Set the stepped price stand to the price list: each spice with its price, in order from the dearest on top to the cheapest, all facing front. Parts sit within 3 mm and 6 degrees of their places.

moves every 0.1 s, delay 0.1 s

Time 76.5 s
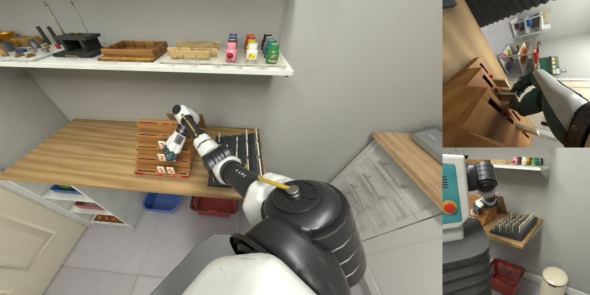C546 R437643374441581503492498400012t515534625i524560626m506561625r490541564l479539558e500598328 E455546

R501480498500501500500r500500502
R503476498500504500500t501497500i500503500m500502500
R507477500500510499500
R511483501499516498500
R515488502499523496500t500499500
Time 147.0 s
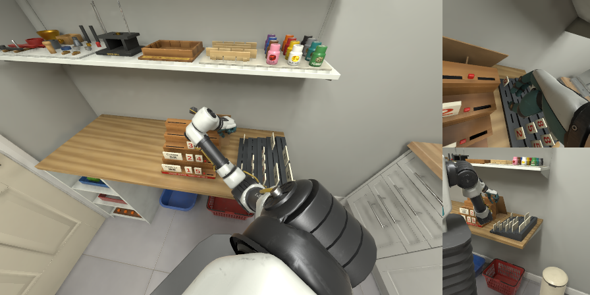C546 R512622395510598519572480566018t515530625i524563625m506564626r490540566l479539560e531621313 E455546

R555510521501519503500
R556511520500520504500
R555511519498522504500
R556511518496523504500
R556510517495524505500
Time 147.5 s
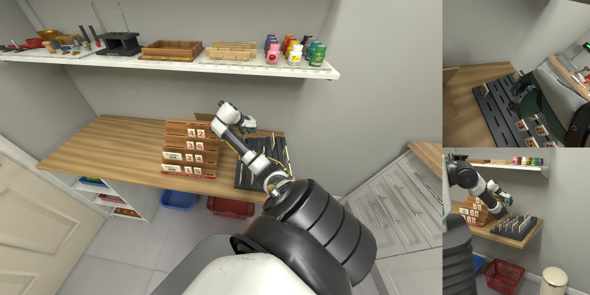C546 R540629405510599513592486537018t515530625i524563625m506564626r490540566l479539560e549610322 E455546

R558510515495526505500
R558508513494527504500
R555506509495526503500
R551505506496523502500
R544506503498518501500
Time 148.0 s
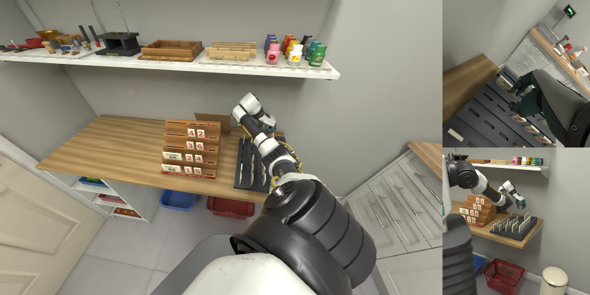C546 R565633411506600501600494499018t515530625i524563625m506564626r490540566l479539560e552600330 E455546

R534507501499512500500
R521507499500506499500
R510506498
hold
hold
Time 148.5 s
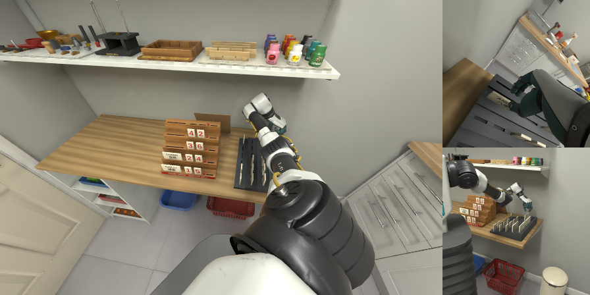C546 R578637412505600499599495484018t515530625i524563625m506564626r490540566l479539560e549594334 E455546

R499498498
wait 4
R499498497
hold
hold
hold
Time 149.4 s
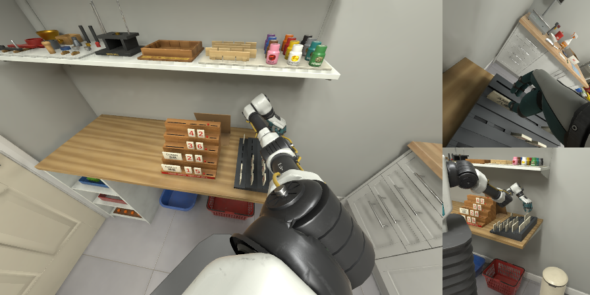C546 R578638412506600499599494484018t515530625i524563625m506564626r490540566l479539560e550594334 E455546

R500504498
R500512498t500506500i500496500m500494500
R499518498
R499519498i500496500m500494499
R499515497t500505500i499495500m500494499
R499509497t500505500m500494500
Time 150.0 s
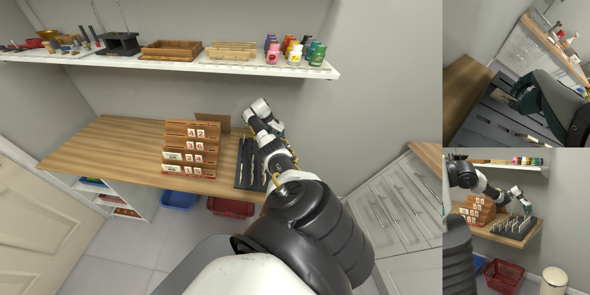C546 R578644412505600499599494484008t515536625i524559625m506558626r490540566l479539560e547595334 E455546

Rt500505500i500495500
Rt500500499i500495500m500501500
Rt500505499i500499500m500497499
R500498498t501509497i499498499m499495498r500500499l500500499
R500494498t501514496i499497498m499493497r500500497l500500497
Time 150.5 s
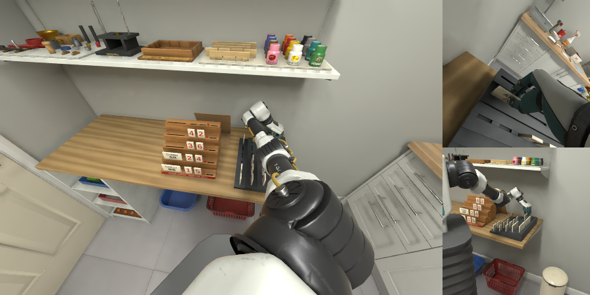C546 R578647412506600499599494484003t515537625i524555626m507555626r490540566l479539560e546596334 E455546

R499489498t501515495i499495497m499493496
R497479497r500500497
R494471497500498500500r500500497l501501498
R486466497501492500500l501501498
R476466497501486500500r500500497l501501498
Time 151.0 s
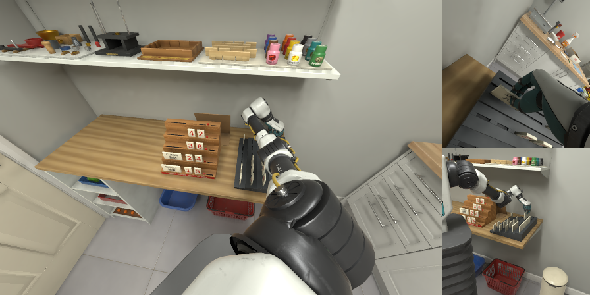C546 R577641411506600499599494485002t515539625i524555625m506555626r490540562l479539557e548596333 E455546

R465466495502480500500r500500497l500500498
R458467494503475500500
R452469493504472500500r500501497l500500498
R450470493504471500500
R448471493504472499500
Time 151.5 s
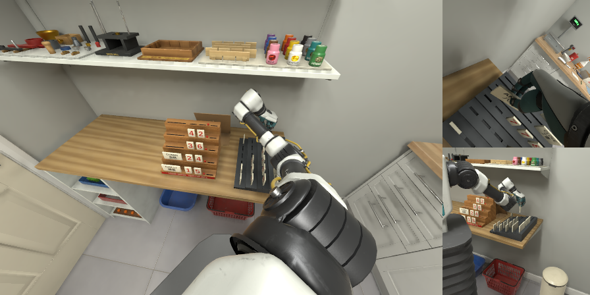C546 R557624410505600507597493525002t515539625i524556625m506555626r490540558l479540553e560598327 E455546

R449472492504473499500r499501499l500501499
R447472492503474499500
R447472491502475498500
R446474491501477498500m500492497r500502499l500501499
R447476491499479498500
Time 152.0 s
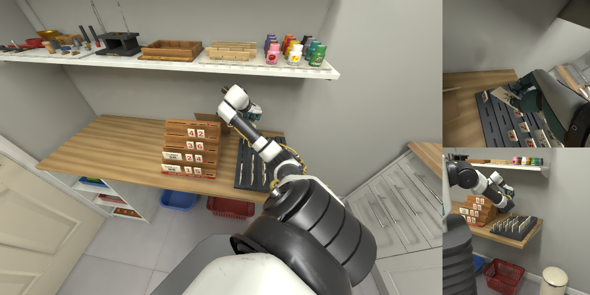C546 R532610407504599514576488564002t515539625i524556625m506555626r490541557l478541552e550605326 E455546

R446477491498480498500
R445478490497481499500
R444480489497483499500
R445483489497485499500
R444487489497486499500
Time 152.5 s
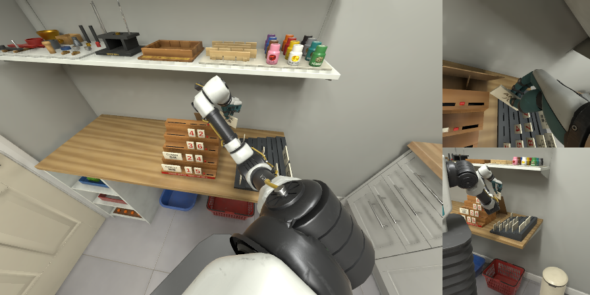C546 R508601402502599511554490584002t515539625i524555625m507555626r490543556l478542551e528608327 E455546

R444490489497486499500
R444495489498488500500
R444499489498489500500
R443505489499490500500
R444508489499490500500
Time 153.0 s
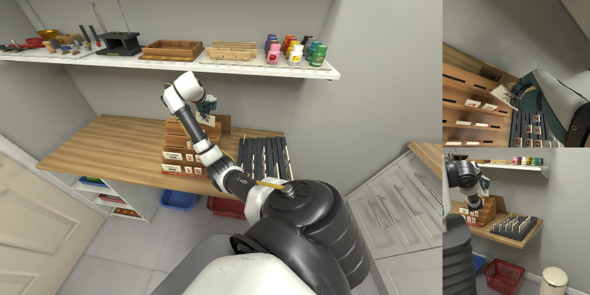C546 R477598397502600506532494595002t515539625i524555625m507555626r490543556l478542551e496605320 E455546

R444514489499491500500
R446517490499492500500
R448522490500493501500
R452526490500494501500
R461532490500495501500
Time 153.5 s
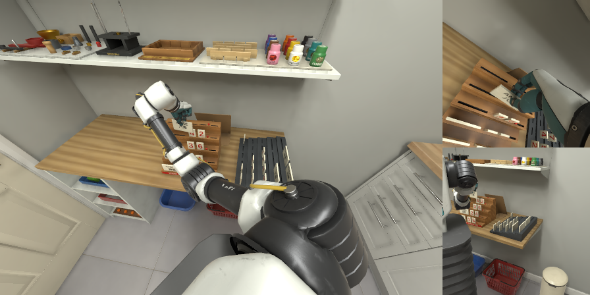C546 R453606393501600505519495598002t515539625i524555625m507555626r490543556l478542551e484604312 E455546

R472535492500496500500
R484535494501497500500t502513496m498492496
R492531496501498500500
R498522498
R499513498500499501500
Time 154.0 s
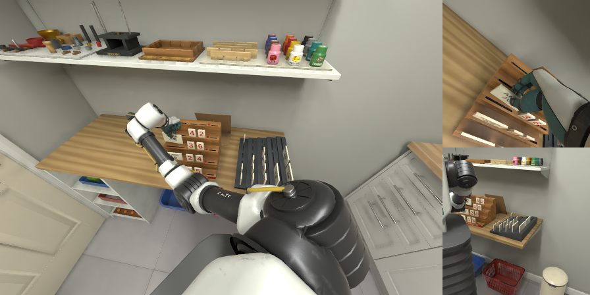C546 R440624390501600505513495599002t515539625i524556625m506554626r490543556l478542551e481608304 E455546

R500505498
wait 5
R501498499
hold
hold
hold
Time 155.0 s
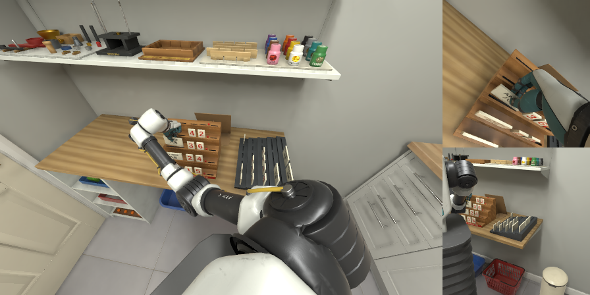C546 R440627390500600505512495599002t515539625i524556625m506554626r490543556l478542551e482608304 E455546

R500498498500498499500
R499498497500494496500
R499500496500493495500
R499501497
R500502498t500513495i498494498m500492495
R500503498
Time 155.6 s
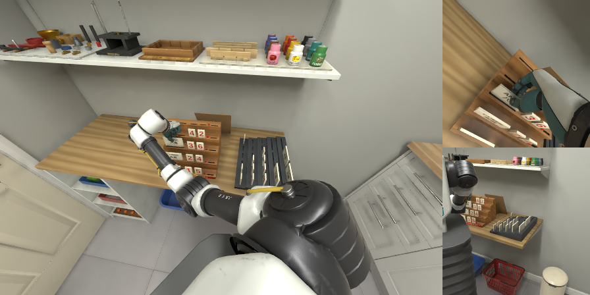C546 R439628390505600505505495600002t515539625i524556625m506554626r490543556l478542551e482609303 E455546

R500504498
R500504498
R500505498
R500508499
R500498499500500500500
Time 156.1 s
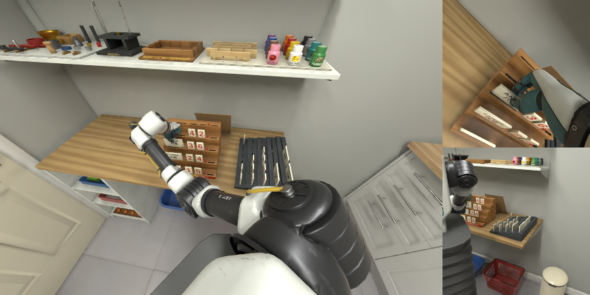C546 R439629390505600506505494600001t515538625i523555625m507554625r490543556l478542551e482609303 E455546

Rm499494498
hold
hold
R500497498500500500500
hold
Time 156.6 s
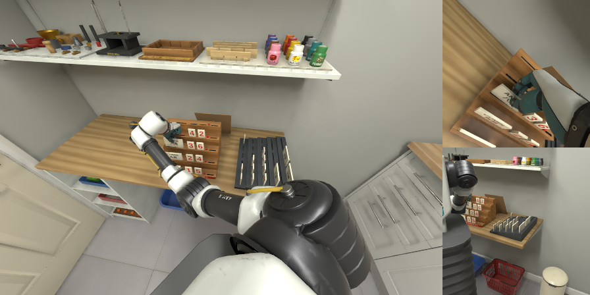C546 R440629390505600505505494600002t515538625i523555625m506554625r490543556l478542551e482609303 E455546

hold
R500496499
R500492499
hold
R500494498
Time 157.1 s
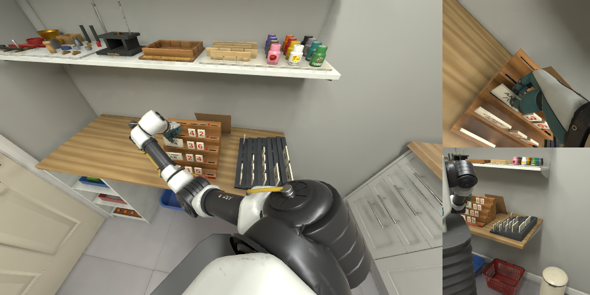C546 R439628390505600505505495600002t515538625i523555625m506554625r490543556l478542551e482609303 E455546

hold
hold
hold
R499499499499500499500
R499499499499499497500
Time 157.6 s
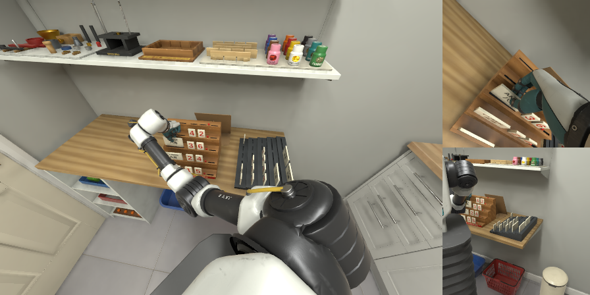C546 R439627390505600505505495600002t515538625i523555625m506554625r490543556l478542551e482609303 E455546

R499499499499499496500
R499501499
R499502499
R500503498
R501504498
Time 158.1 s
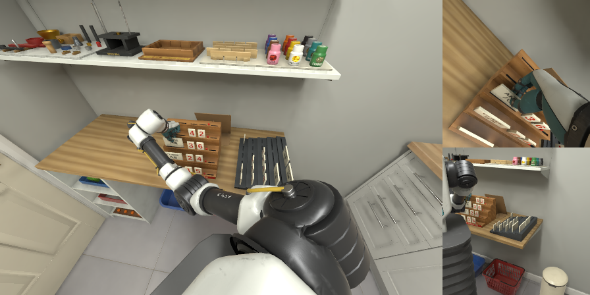C546 R439629390509600504504496600002t515538625i523555625m506554625r490543556l478542551e481607304 E455546

R500504498
R500504499t499514496
R500504499
R500505499
R500504498
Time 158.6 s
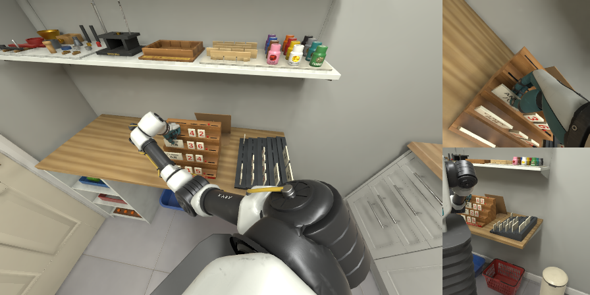C546 R439632390508600504504496600002t514538625i523555625m506554625r490543556l478542551e482608304 E455546

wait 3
Rt500511496i500496498m500494497
Rt500504499i500498500m500498499
Rt500499500i500501500m500501500
Rt500497500i500503500m500503500
Rt500495500i500505500m500505500
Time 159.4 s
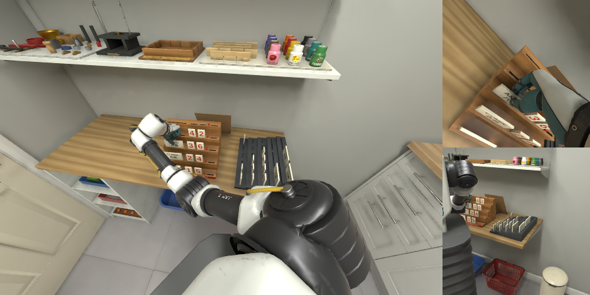C546 R439633390508600504504496600003t515537625i523556625m506555626r490543556l478542551e482609303 E455546

Rt500494499i500507500m500507500r500499502l500500502
Rt500496499i500503500m500504500r500498506l501498505
Rt500499499m500505500r500498504l501497505
Rm500505501r500497504l501498505
R500498499i500499500r500498503l500500503
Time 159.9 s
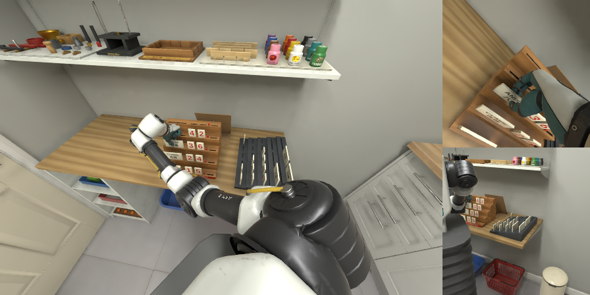C546 R439633390508600504504496600014t515532624i523562625m506558624r490541560l479540555e482609303 E455546

R500497499r500499503l500500502
R500494499m501505502l500500502
R500489499m501505502r500500502
R500481499r500500502
R502475498t500498500i500502500m500505500
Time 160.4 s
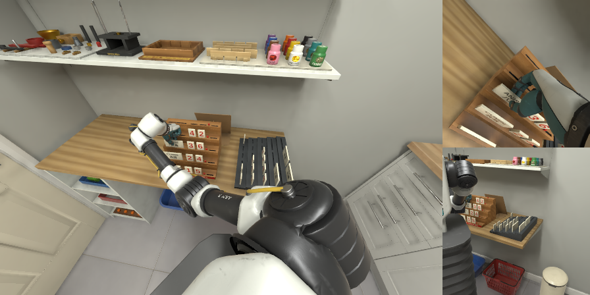C546 R439630390508600504504496600015t515532624i523561625m507563626r490539564l478539559e481608304 E455546

R509474494m500501499r500501501
R518477490m499499499
R529481488
R538484488
R539487491
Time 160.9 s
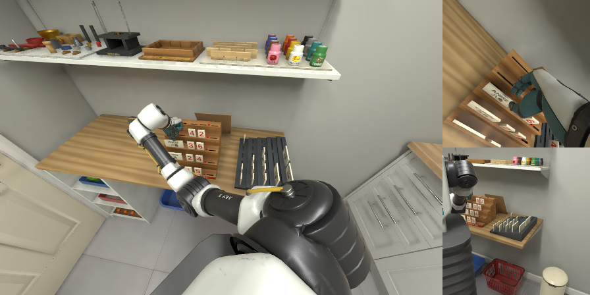C546 R448620387508600504504496600018t515530624i523563625m506564625r490540566l478539559e485611303 E455546

R533490494
R523492496
R514495497
R507496498
hold
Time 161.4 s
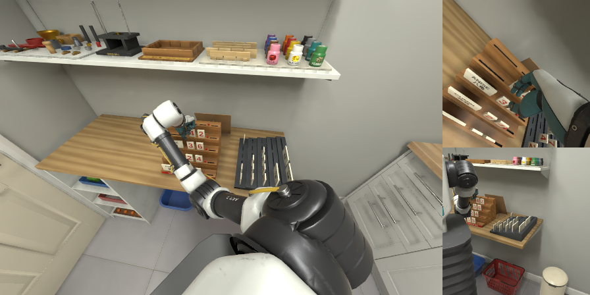C546 R460617385508600504504496600018t515530624i523563625m506564625r490540566l478539559e491615304 E455546

R500498498
hold
hold
hold
B501502498
B504508490
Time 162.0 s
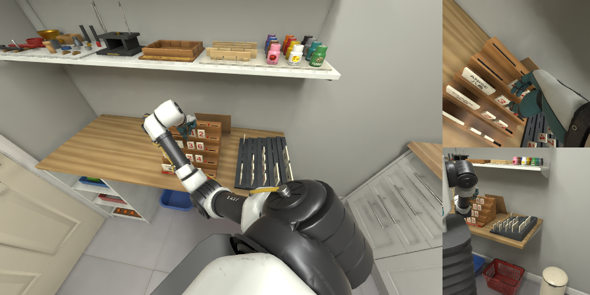C546 R460616385508600504504496600018t515530624i523563625m506564625r490540566l478539559e491615304 E455546

B508518479
B514529467
B519538456
B523545447
B526551440
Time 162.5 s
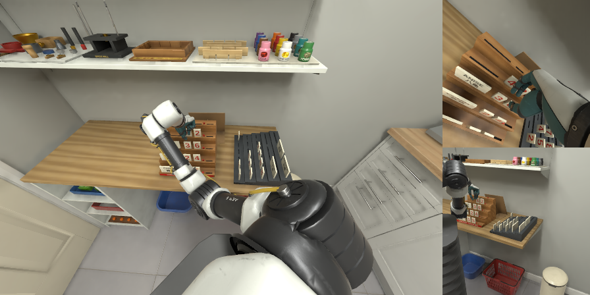C546 R459616384508600504504496600018t515530624i523563625m506564625r490540566l478539559e489615304 E455546

B528556434
B530558431
B531559430
B531558430
B528555435
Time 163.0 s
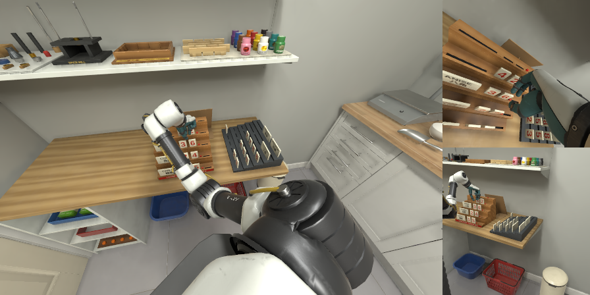C546 R460616385508600504504496600018t515530624i523563625m506564625r490540566l478539559e492615305 E455546

B526551440
B522544447
B518537456
B514529466
B509519478
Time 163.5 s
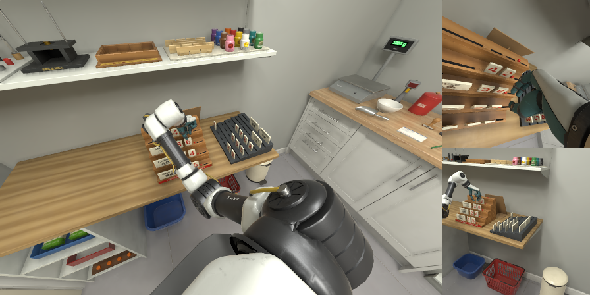C546 R461616385509600504504496600018t515530624i523563625m506564625r490540566l478539559e494615306 E455546

B504508489
hold
hold
hold
hold
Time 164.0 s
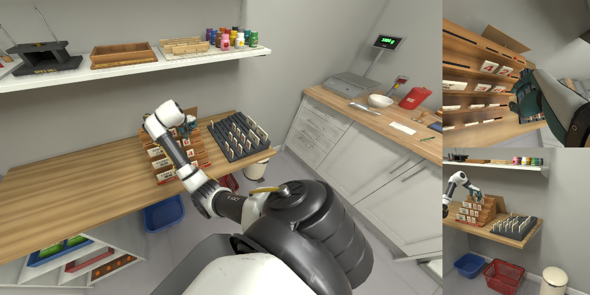C546 R461617385508600504504496600018t515530624i523563625m506564625r490540566l478539559e491615304 E455546

hold
hold
hold
hold
R504500501
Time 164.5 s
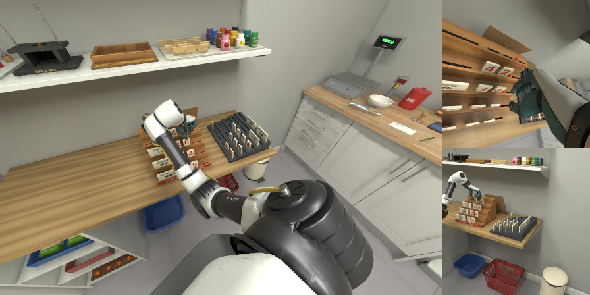C546 R461616385508600504504496600018t515530624i523563625m506564625r490540566l478539559e492615304 E455546

R508502504500501500500
R515506510501505502500
R522509516502510503500
R531513523504516505500
R538515528505520506500
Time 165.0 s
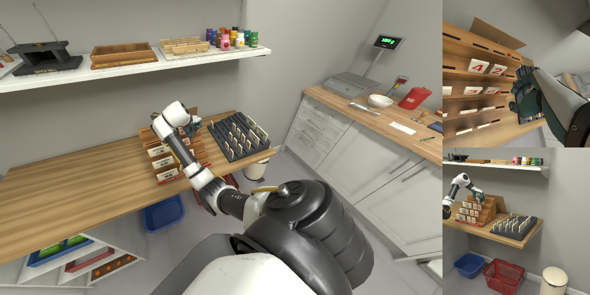C546 R467620390506600505513495599018t515530624i523563625m506564625r490540566l478539559e497616307 E455546

R544517532505524507500
R545517533506526508500
R545517533506528508500
R545518533506529508500
R546517533506529507500
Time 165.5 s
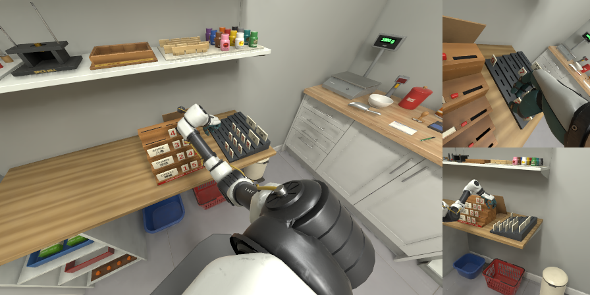C546 R488629407497599513554491583018t515530624i523563625m506564625r490540566l478539559e512617315 E455546

R546517532505528507500
R545516531505526506500
R542516529505523506500
R536514524504519504500
R528512518503514503500
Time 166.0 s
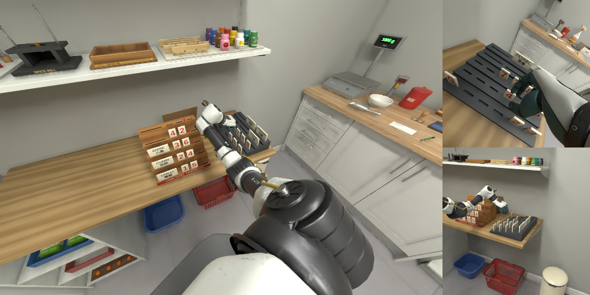C546 R510639423494597523586493551018t515530624i523563625m506564625r490540566l478539559e520610324 E455546

R518510511502508502500
R509508505
R503504500
hold
hold
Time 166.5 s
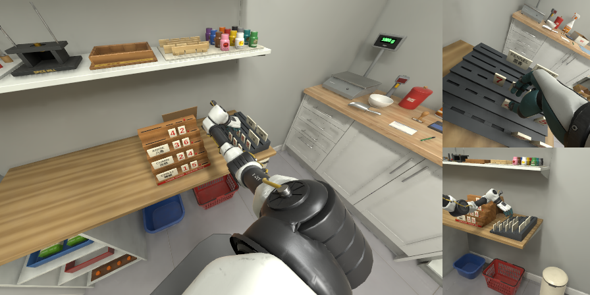C546 R517644428494596526590495542018t515530624i523563625m506564625r490540566l478539559e521607328 E455546

hold
R499505499500501500500
R499512499t500504500i500496500m500496500
R499517498
R500518498t500504500i500496500m500495500
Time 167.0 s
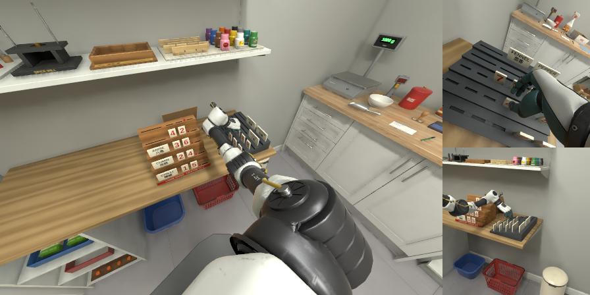C546 R516648428494597525591495542013t515533624i523560625m506561625r490540566l478539559e520607327 E455546

R500515498t500504500i500496500m500495500
R500508498i500496500m500495500
R500502498t500504500i500496500m500495500
Rt500504500i500495500m500495500
Rt500499500i500495500m501500500
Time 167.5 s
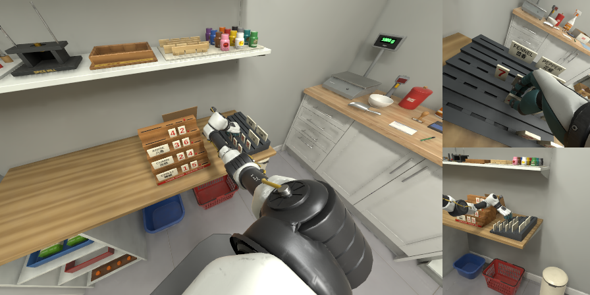C546 R516653428494596526591495542004t515536624i524556625m506555626r490540566l478539559e519607327 E455546

Rt500503499i500499499m500499499
R500494498t501508497i499498498m500497498r500500498l501500499
R500489498t502514495i499498498m499495497r500500497l501500497
R499479498500498500500t501512496i499496498
R495470497500496500500r500500497
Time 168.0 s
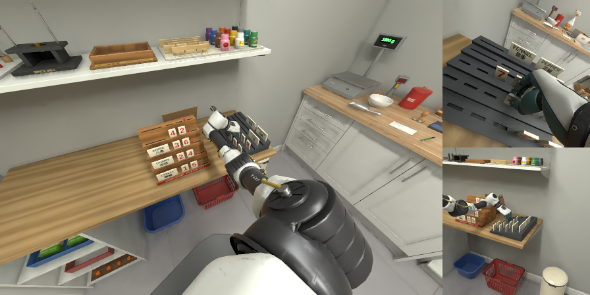C546 R516651428494597525591495542002t515538624i524555625m506554625r490540564l479540557e519607327 E455546

R486463495501492500500t501510497m500495498r500500497l500500498
R477460492500486500500l500500498
R468460489500481501500r500500497l500501498
R462460486500477501500
R458461485500474502500r500501497l500501498
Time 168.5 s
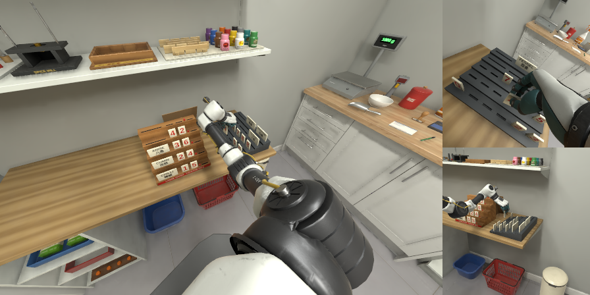C546 R506633425488596524580495560002t515538624i524555625m506555625r490540560l479540554e522609326 E455546

R457462484500472502500
R456464484500470502500
R454466484500468502500r499501499l500501498
R453469485501467501500
R451471486501467501500
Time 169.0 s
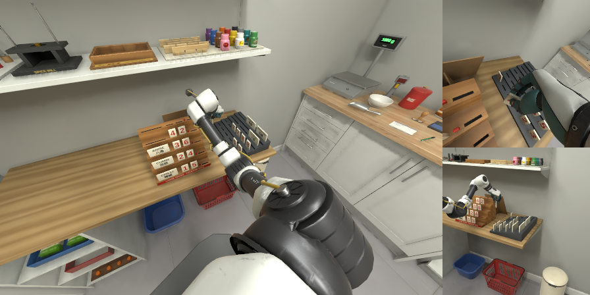C546 R483616418476596514540497592002t515538624i524555625m506555625r490541557l478541552e519610325 E455546

R449473486501468500500r500501499
R447475488501469500500
R445479489501471499500
R444482490501472499500
R446486492501474499500
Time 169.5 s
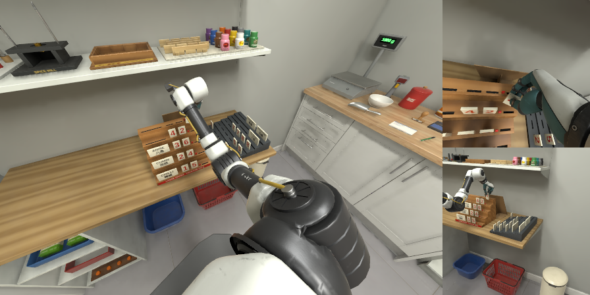C546 R454604411473596500483495598002t515538624i524555625m506555625r490542556l478542551e504602327 E455546

R450490493501476499500
R457495495501481500500
R465499496501487500500
R478503497500493500500
R487504497
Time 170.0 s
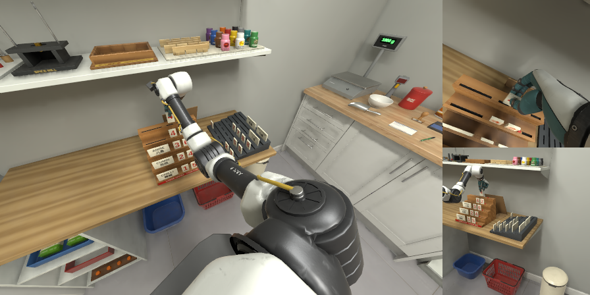C546 R435603409475597493455495589002t515538624i524555625m506555625r490542556l478542551e492593327 E455546

hold
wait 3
R500498498
hold
R499499497
hold
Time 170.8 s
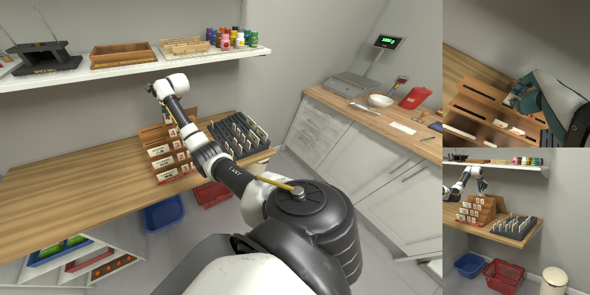C546 R433604409475596493455495589002t515538624i524555625m506555625r490542556l478542551e491593327 E455546

hold
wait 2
R500498497502500499500
R500499496503500497500
R500500496
R500501497
